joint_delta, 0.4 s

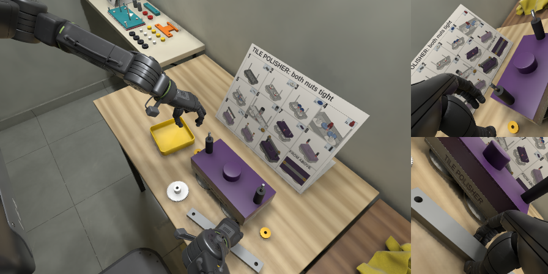R joints 21 34 -80 88 -11 -45 76, 378 -105 13, -1 -1 -100, 97 25 -1, 28, tips 13 19 105, 20 60 105, 5 60 105, -9 35 47, -18 35 43. L joints 44 54 -79 111 27 -47 49, 462 164 190, -1 0 -100, -91 41 1, 35, tips 13 -16 104, 20 -64 105, 5 -64 105, -8 -33 55, -18 -32 50. Torso joints 942. Base. Camera 213 -239 724, 38 49 -79, 80 -60 0

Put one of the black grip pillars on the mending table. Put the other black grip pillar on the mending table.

R562583504713606371434516t500491500i500507500m500507500r500499505l501498506 L558410473419554512434504t500503500i500499500m500499500r500499500l500500500 T499 B500500500
